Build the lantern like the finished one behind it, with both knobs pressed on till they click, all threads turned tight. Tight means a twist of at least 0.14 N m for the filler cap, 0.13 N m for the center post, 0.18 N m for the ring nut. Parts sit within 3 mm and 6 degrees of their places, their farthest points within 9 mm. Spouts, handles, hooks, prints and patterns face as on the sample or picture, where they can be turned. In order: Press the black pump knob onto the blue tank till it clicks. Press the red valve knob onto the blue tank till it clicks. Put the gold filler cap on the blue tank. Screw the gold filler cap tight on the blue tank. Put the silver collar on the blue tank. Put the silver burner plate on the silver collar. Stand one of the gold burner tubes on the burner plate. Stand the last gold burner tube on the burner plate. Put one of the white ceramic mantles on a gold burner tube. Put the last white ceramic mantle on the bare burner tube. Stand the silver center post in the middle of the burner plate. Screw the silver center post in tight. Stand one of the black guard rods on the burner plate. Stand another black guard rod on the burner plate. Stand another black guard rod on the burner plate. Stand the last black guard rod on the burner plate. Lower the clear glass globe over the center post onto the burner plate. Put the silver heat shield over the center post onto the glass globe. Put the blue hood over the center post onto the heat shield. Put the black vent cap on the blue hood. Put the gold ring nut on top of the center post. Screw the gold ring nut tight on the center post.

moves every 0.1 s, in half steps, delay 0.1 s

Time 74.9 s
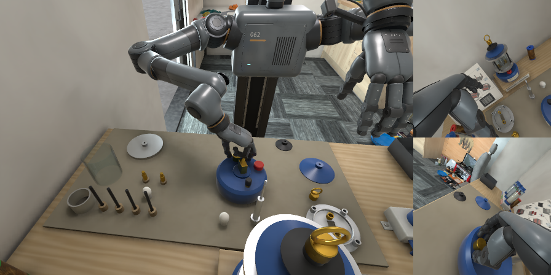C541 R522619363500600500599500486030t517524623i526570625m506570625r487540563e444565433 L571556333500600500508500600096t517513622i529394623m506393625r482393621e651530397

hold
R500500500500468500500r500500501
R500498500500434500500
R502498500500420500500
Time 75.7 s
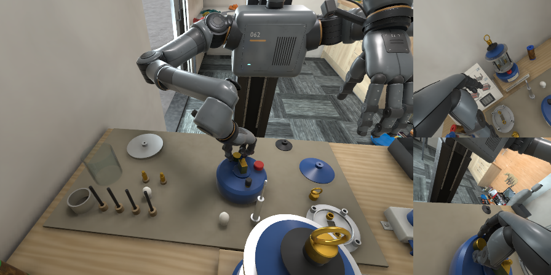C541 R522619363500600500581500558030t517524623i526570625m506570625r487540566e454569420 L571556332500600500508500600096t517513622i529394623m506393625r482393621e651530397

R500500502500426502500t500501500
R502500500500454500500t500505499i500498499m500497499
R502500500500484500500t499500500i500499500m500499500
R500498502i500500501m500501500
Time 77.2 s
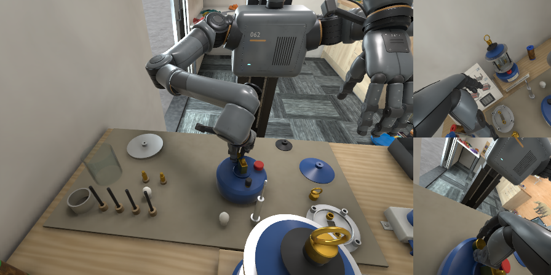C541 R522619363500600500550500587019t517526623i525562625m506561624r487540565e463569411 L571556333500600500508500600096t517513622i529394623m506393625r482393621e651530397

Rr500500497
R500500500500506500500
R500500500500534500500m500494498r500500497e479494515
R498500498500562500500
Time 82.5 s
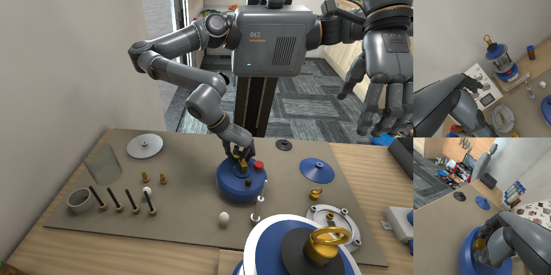C541 R522619363500600500599500486023t515526623i525566624m506564624r487542557e444565433 L571556332500600500508500600096t517513622i529394623m506393625r482393621e651530397

hold
hold
Ri500501500m500502500r500499503
R500500500t501500500m500502500r500498506
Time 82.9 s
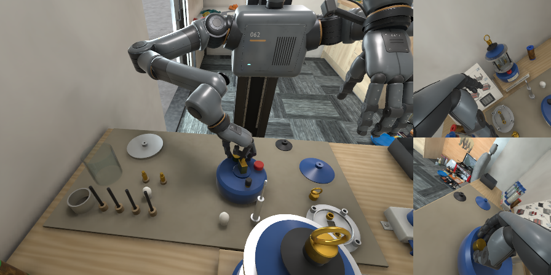C541 R522619363500600500599500486028t516524623i526569624m506567624r487542557e444565433 L571556333500600500508500600096t517513622i529394623m506393625r482393621e651530397

Rm500502500r500498506
Rr500499506
R500500500500496500500r500500505
R500500500500468500500
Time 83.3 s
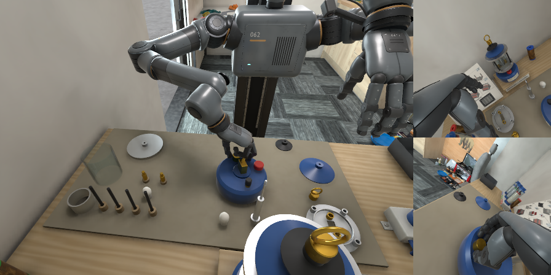C541 R522619363500600500599500486029t516524623i526569624m506569624r487540564e444565433 L571555333500600500508500600096t517513622i529394623m506393625r482393621e651530397

R498500500500436500500
R500500500500422500500
R502500500500420502500
R502498500500420502500e548504442
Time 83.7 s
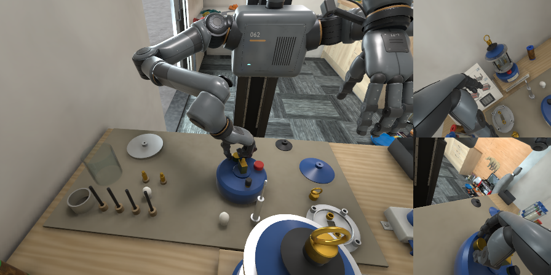C541 R522619363500600500595500531029t517524623i526569624m506569624r487540566e449568426 L571556332500600500508500600096t517513622i529394623m506393625r482393621e651530397

R500498500500420502500t500501500i500499500m500499500
R500498500500420502500t501504500
R500500502500426502500t500501500
R500500500500454502500t500504500i500498500m500498500
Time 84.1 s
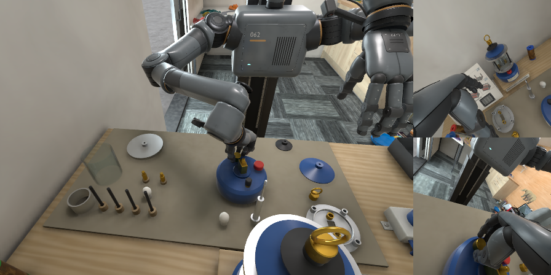C541 R522619363500600500561500579027t517526623i526569624m506569624r487540566e460569414 L571555333500600500508500600096t517513622i529394623m506393625r482393621e651530397

Rt501511498i500495499m500495499r500500497
R500500502500498500500t502518495i499492498m500492497
Rt501513496i500495498m500495498r500500497
Rt501516495i500494498m500496498r500500497
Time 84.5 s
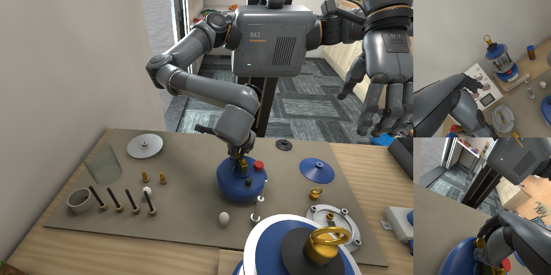C541 R522619363500600500549500587020t517529623i525565624m506564623r487540564e463569411 L571556332500600500508500600096t517513622i529394623m506393625r482393621e651530397

Rr500500497
Rt502517496i499493499m500494499r500500497
R503498503500506500500t502517495r500500497
R503500503500534500500m500495499e477494517
R501500504500564500500r500501497
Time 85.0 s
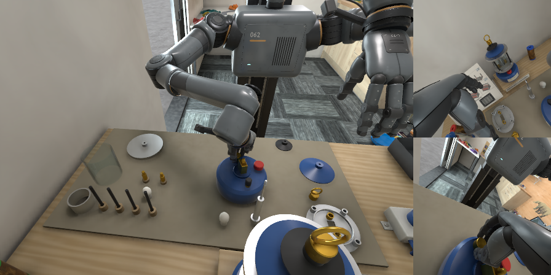C541 R522619363500600500551500586019t517529623i525565624m506564623r487540560e463569411 L571556332500600500508500600096t517513622i529394623m506393625r482393621e651530397

R501500504500578500500
R501500504500582498500
R502500502500582498500r500501499
R502500502500582498500
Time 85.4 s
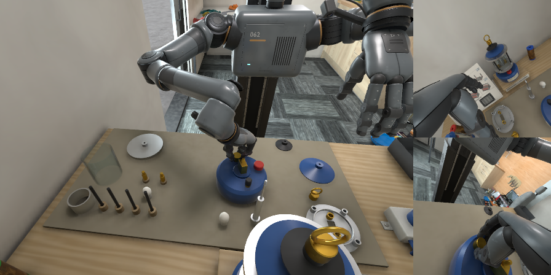C541 R522619363500600500587500550019t516529623i525565624m506564624r487541557e454568420 L571556332500600500508500600096t517513622i529394623m506393625r482393621e651530397

R502500502500582498500e454482560
R502500502500576498500t502512496i500494498m500496498r500501500
R502500502500546498500t501504499i500498499m500499499r500500501
Rt500499500i500501500m500501500r500499500
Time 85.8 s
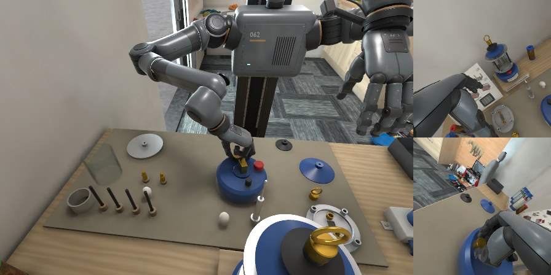C541 R522619363500600500600500492019t516529623i525565624m506564624r487542557e444565432 L571555333500600500508500600096t517513622i529394623m506393625r482393621e651530397

R502500500500502500500t500499500i500502500m500501500r500499500
Rt500499500i500502500m500502500
Rt501499500i500503500m500503500
Ri500502500
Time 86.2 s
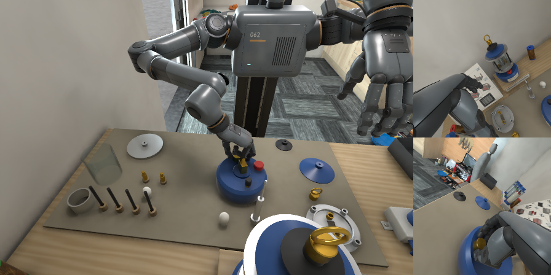C541 R522619363500600500599500485024t516526623i525567624m506566623r487542557e444565433 L571556332500600500508500600096t517513622i529394623m506393625r482393621e651530397

Rt501499500
hold
hold
R498500500500468500500
R498500500500434502500
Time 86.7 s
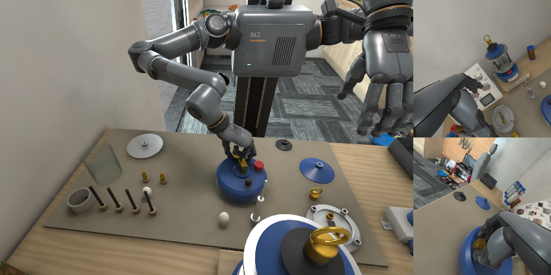C541 R522619363500600500599500486027t517525623i526569624m506568623r487542557e444565433 L571556332500600500508500600096t517513622i529394623m506393625r482393621e651530397

R502498500500420502500r500499504
R502500500500418500500t500499501i500501501m500501501r500499505
R502500500500420500500m500502501r500498506e548504442
R500498502500422502500t500501500i500499500m500500501r500500507
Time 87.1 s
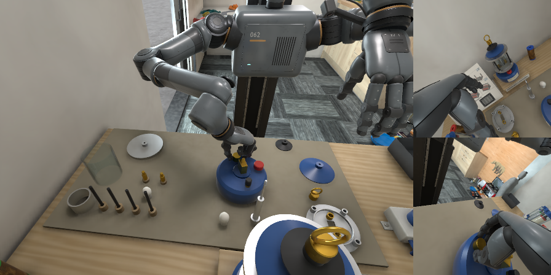C541 R522619363500600500592500539028t517525623i526569624m506568624r487541560e451569423 L571556332500600500508500600096t517513622i529394623m506393625r482393621e651530397

R500498502500420502500t501506499m500498500r500500505
R500500502500426502500t500501500i500499500m500499500
R502500500500454502500
hold
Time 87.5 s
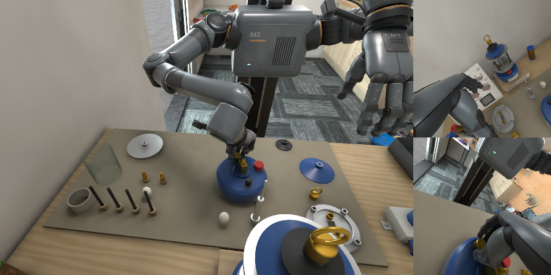C541 R522619363500600500556500583026t517526624i525568624m506568624r487540566e462569412 L571556333500600500508500600096t517513622i529394623m506393625r482393621e651530397

hold
Rt500504500i500497500m500497500
R498500500500500500500t500501500i500495500m500495500
Ri499495500
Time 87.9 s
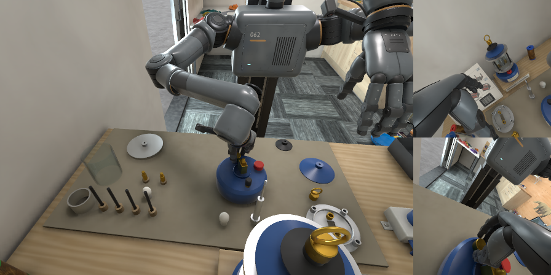C541 R522619363500600500550500587027t517525624i525568625m506568624r487540566e463569411 L571555333500600500508500600096t517513622i529394623m506393625r482393621e651530397

Ri499495500m500495500
Rt500503500i500499500m500499500
Rt501510498i500496499m500497499r500500499
Rt502518495i499493497m500495497r500500497
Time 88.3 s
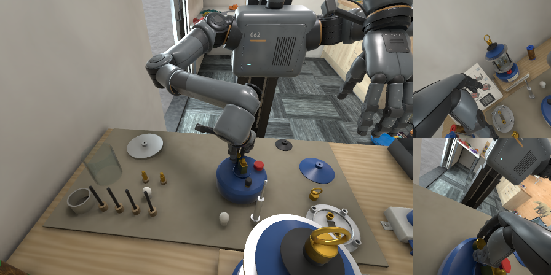C541 R522619363500600500550500587022t516525624i525564625m506563625r487540566e463569411 L571555333500600500508500600096t517513622i529394623m506393625r482393621e651530397

Rt502522493i499490496m500492496
Rr500500497
Ri499489497m500491497r500500497
R500498502500506500500r500500497
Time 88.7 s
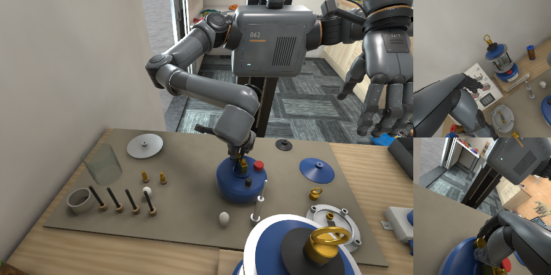C541 R522619363500600500550500587019t516528623i525564624m506563624r487540563e463569411 L571556332500600500508500600096t517513622i529394623m506393625r482393621e651530397

R500498502500532500500r500500497
R500500502500562500500e460498534
R500500502500578498500t503520494r500501497
R500498502500580498500
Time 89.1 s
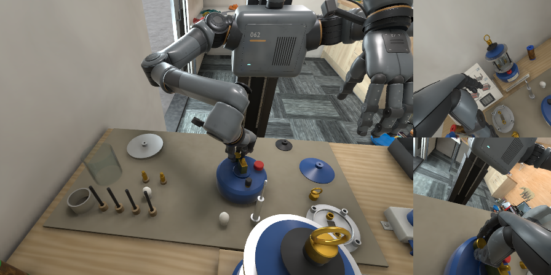C541 R522619363500600500574500567019t515528623i525563625m506563624r487540560e459569414 L571556332500600500508500600096t517513622i529394623m506393625r482393621e651530397

R500500500500580500500e451490554
R500500500500578500500t504520494m500491496r500501498
R500500500498578498500
R500500500498574498500t503515496i499492498m500493497r500501499
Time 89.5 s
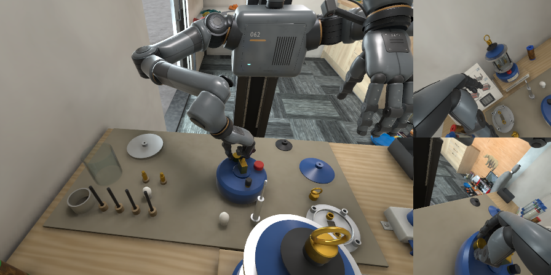C541 R522619363500600500599500514019t516528623i525563625m506563624r487542557e448567426 L571556333500600500508500600096t517513622i529394623m506393625r482393621e651530397

R500498500500546498500t501505499i500497499m500498499r500500501
R500500500500516500500t500499500i500501500m500501500r500499501
Rt500499500i500501500m500501500r500499501
Rt500498500i500502500m500502500
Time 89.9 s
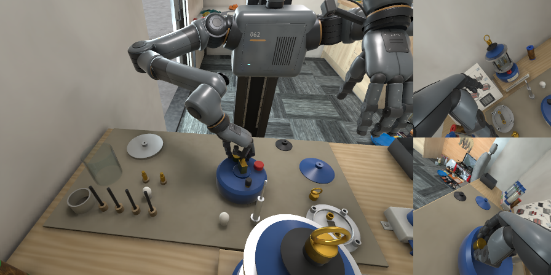C541 R522619363500600500599500485021t515527624i525564625m506564625r487542557e444565433 L571556332500600500508500600096t517513622i529394623m506393625r482393621e651530397

Rt500498500i500502500m500502500
Rt500496500i501505500m500505500r500500502
Rt501497500r500499505
Rt501499500r500499506
Rr500499506
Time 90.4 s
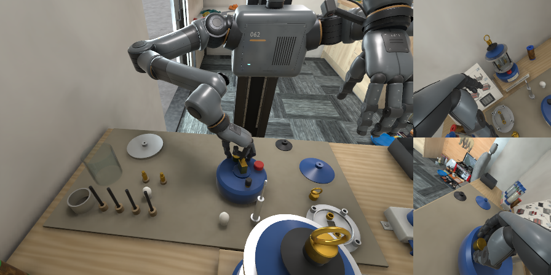C541 R522619363500600500599500486030t515523624i526569625m506569625r487541560e444565433 L571556333500600500508500600096t517513622i529394623m506393625r482393621e651530397

Rr500500504
Rr500500503
hold
hold
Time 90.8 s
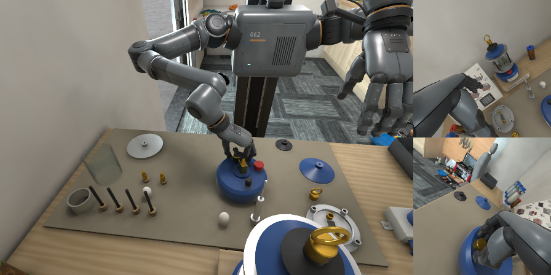C541 R522619363500600500599500486030t516523624i526570625m506570625r487540566e444565433 L571556333500600500508500600096t517513622i529394623m506393625r482393621e651530397

R500498500500468500500
R500498500500434500500
R502498498500420500500
R502500500500420502500e544506441
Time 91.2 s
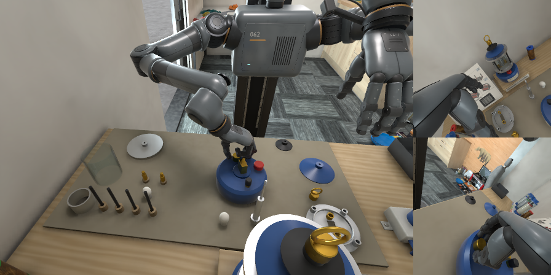C541 R522619363500600499599500517030t516523624i526570625m506570625r487540566e446567429 L571555333500600500508500600096t517513622i529394623m506393625r482393621e651530397

R500500502500420502500
R500498502500420502500t501502500i500498500m500498500
R500500502502420502500t501505499i500497499m500498499
R500500500500426502500t500502500i500498500m500499500
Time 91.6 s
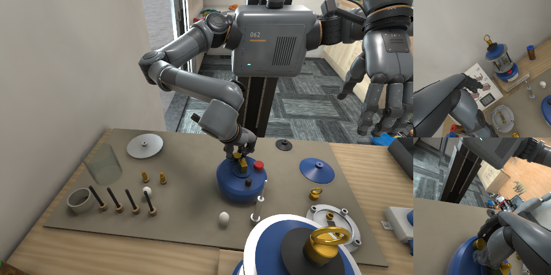C541 R522619363500600499572500570029t517524624i526569625m506569625r487540566e456568417 L571555333500600500508500600096t517513622i529394623m506393625r482393621e651530397

R502500498500454502500t500501500
hold
R500500502500498500500
R498500502t500502500i500497500m500497500
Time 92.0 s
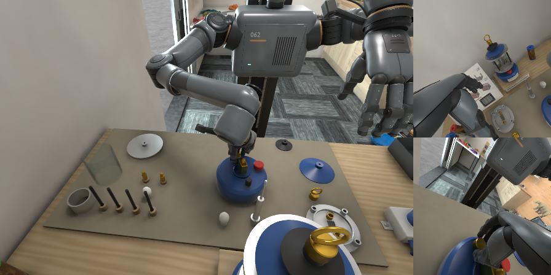C541 R522619363500600500550500587027t517525624i525568625m506569625r487540566e464569411 L571556332500600500508500600096t517513622i529394623m506393625r482393621e651530397

Rt500500501i499494500m500495500
Rt501500500m500495500
Rt501500500i499494500m500495500
Rt500500499i500499499m500495500
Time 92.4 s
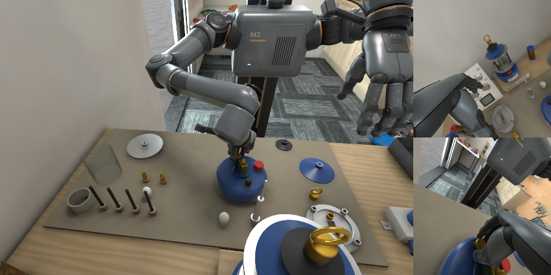C541 R522619363500600500550500587023t517525624i525564625m506564625r487540566e463569411 L571556332500600500508500600096t517513622i529394623m506393625r482393621e651530397

Rm500495500
Rt500506499i500495499m500499499
Rt501513497i499491498m500496497r500500498
Rt502519495i499488497m500493496r500500497
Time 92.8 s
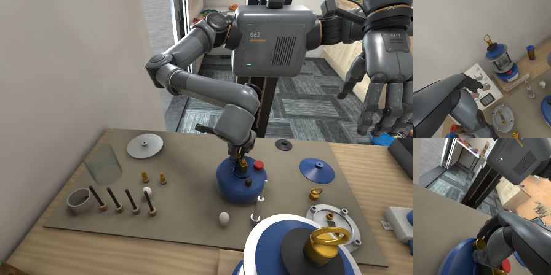C541 R522619363500600500550500587021t517525623i525563625m506562625r487540566e463569411 L571555333500600500508500600096t517513622i529394623m506393625r482393621e651530397

Rt501515496i499490497m500494497
Rt502514497r500500497
Rr500500497
R500500500500506500500t502515497i499489497m500494498
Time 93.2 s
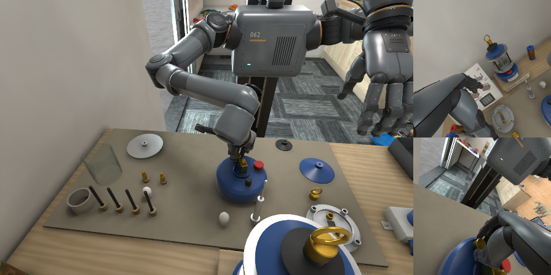C541 R522619363500600500550500587019t517527623i525563625m506562624r487540563e463569411 L571555333500600500508500600096t517513622i529394623m506393625r482393621e651530397

R500500500500532500500r500500497e479494515
R500500500500562500500t502516496
R498500500500578500500r500501497
R498500500500580500500t503518495i499488496m500493497
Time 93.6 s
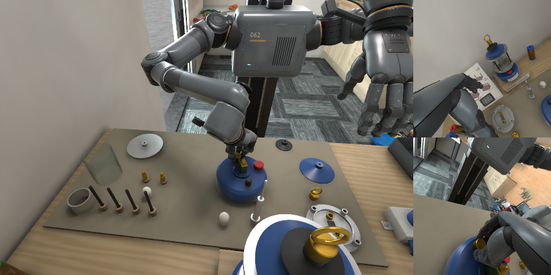C541 R522619363500600500574500567019t516527624i525563625m506562624r487540559e459568414 L571556332500600500508500600096t517513622i529394623m506393625r482393621e651530397

R498500500500580498500t504520494i499487496m500492496r500501498
R498500500500580498500r500501499
R498500500500580500500r500501499e456478557
R498500500498574500500t503515496i499490497m500494497
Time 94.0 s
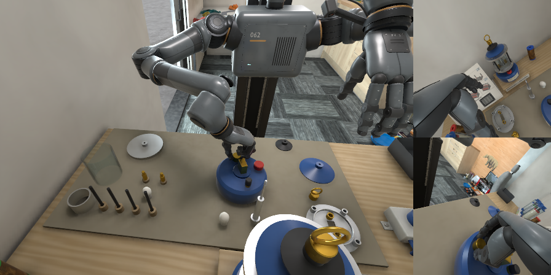C541 R522619363500600501599500513019t516527623i525563625m506562624r487542557e448567426 L571556332500600500508500600096t517513622i529394623m506393625r482393621e651530397

R498500502498546498500t501505499i500496499m500498499
Rt500499500i500500499m500501500r500499501
Rt500498500i500501500
Rt500498500i500502500m500501500
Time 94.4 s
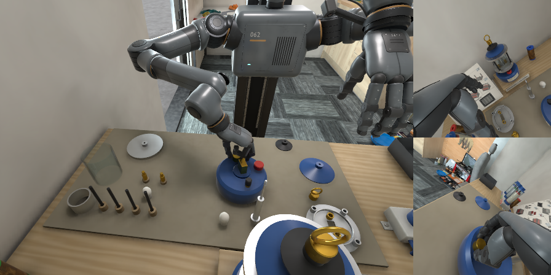C541 R522619363500600500599500485022t516526623i525564625m506564624r487542557e443564433 L571556333500600500508500600096t517513622i529394623m506393625r482393621e651530397

Rt500498500i500502500m500502500
Rt500496500i501506500m500506500r500500501
Rt501497500i501506499m500507500r500499505
Rt501500500i500504499m500505500r500499506
Rm500501500r500499506
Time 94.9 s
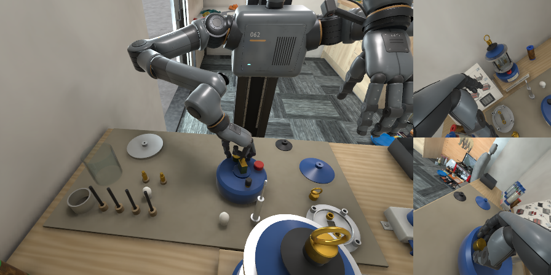C541 R522619363500600500599500485031t516522623i526570625m506569625r487541559e443564433 L571555333500600500508500600096t517513622i529394623m506393625r482393621e651530397

Rr500500504
Ri500499500r500500503
R500500500
hold
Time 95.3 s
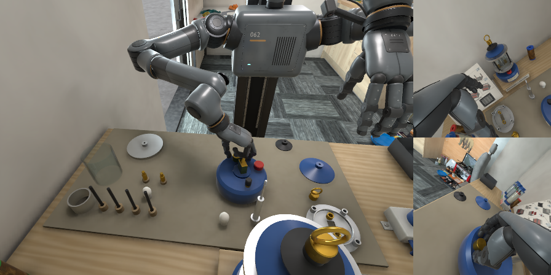C541 R522619363500600500599500486030t516524623i526570624m506570624r487540566e443564433 L571555333500600500508500600096t517513622i529394623m506393625r482393621e651530397

hold
R500500500500468500500
R502500500500434502500
R502500498500420502500
R502498498500418500500
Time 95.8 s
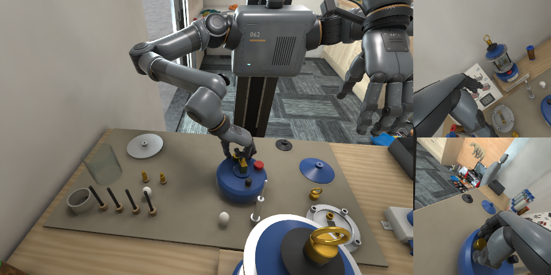C541 R522619363500600500600500509030t516524623i526570624m506570624r487540567e446566429 L571555333500600500508500600096t517513622i529394623m506393625r482393621e651530397

R502498500502420500500
R502498502500420502500t500502500i500498500m500498500e551498443
R500498502500420502500t501504500i500499500
R500498500500426502500t500501500
